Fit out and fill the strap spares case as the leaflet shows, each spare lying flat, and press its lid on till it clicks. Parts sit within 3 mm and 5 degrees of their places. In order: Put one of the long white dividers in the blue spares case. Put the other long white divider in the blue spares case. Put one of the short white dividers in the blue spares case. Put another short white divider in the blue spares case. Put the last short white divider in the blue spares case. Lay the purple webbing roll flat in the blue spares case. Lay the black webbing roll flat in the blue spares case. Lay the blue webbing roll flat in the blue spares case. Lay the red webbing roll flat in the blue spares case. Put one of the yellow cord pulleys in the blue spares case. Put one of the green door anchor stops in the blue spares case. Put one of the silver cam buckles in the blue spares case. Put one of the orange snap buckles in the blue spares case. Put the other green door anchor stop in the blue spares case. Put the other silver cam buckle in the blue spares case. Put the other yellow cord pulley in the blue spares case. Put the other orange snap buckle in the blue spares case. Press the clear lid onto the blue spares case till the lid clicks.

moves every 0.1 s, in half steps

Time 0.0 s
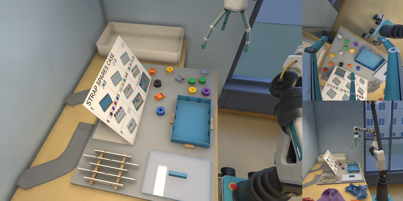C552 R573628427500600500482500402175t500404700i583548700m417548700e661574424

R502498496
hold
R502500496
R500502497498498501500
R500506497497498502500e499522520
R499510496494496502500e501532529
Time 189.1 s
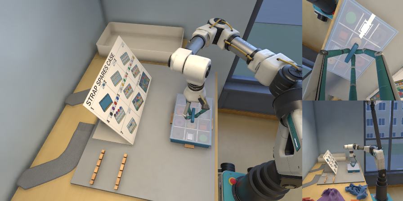C552 R540688373506600500402506521012t500485698i508507696m492507696e572633452

R500536497
hold
R499528498
R500520497
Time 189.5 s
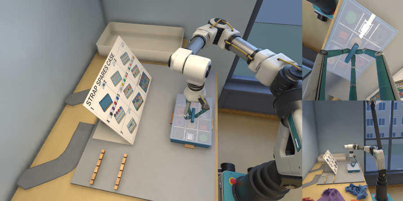C552 R540688373506600500402506521012t500485698i508507696m492507696e572633452

R500512497
R502504499
R502496499
R502490499
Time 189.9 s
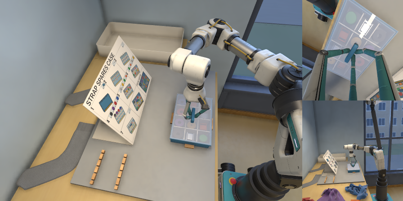C552 R540688373506600500402506521012t500484698i508507697m492507697e571633452

R503490498
hold
hold
R500494497
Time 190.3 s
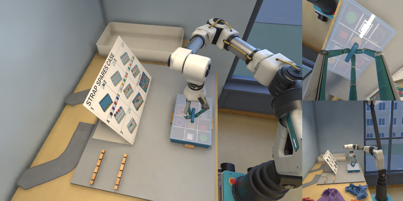C552 R540687373506600500402506521012t500484699i509507697m492507698e571633452

R500494497
hold
R500496497i497496499
Rt500504499i501498500m499498500
R500498497t500496500i508502501m491502501
Rt500492500i512505502m487505502
R502496499t500492500i512505502m487505502
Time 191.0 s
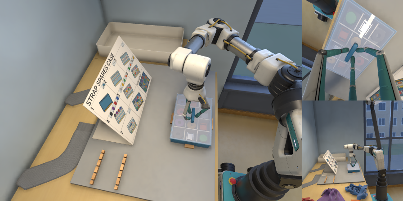C552 R540687373506600500402506521029t500478699i518510699m482510699e571632452

R503476498
R503450498m498501500
R502414496t500494500i506503500m495503500e502448499
R502386496t500489500i510506500m490506500e505420497
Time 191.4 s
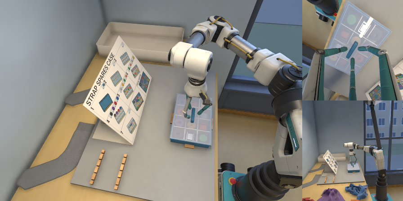C552 R540679373506600500402506521044t500471699i525514700m476514700e571629451

R500368497t500485500i513508500m487508500e511400495
R502368496e517396493
R502386496e520410493
R503412498e514436492
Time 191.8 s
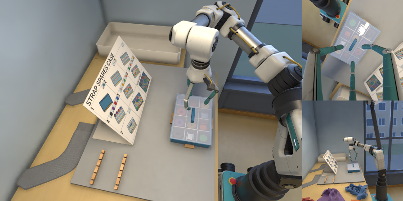C552 R540660373506600500402506521069t500459699i536521700m465521700e572613450

R503444498
hold
hold
hold
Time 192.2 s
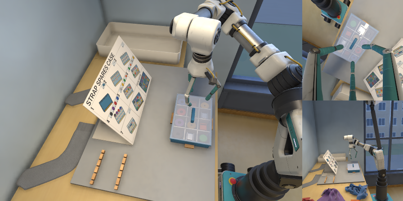C552 R540655373506600500402506521070t500459699i536521700m464521700e573608449

hold
hold
hold
hold
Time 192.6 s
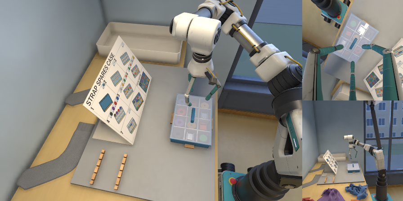C552 R540655373506600500402506521070t500459699i536521700m464521700e573608449

hold
hold
hold
hold
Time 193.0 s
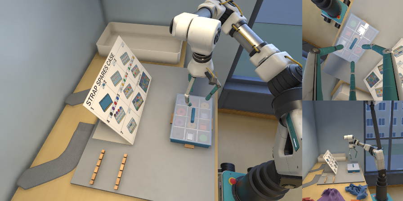C552 R540655373506600500402506521070t500459699i536521700m464521700e573608449

done
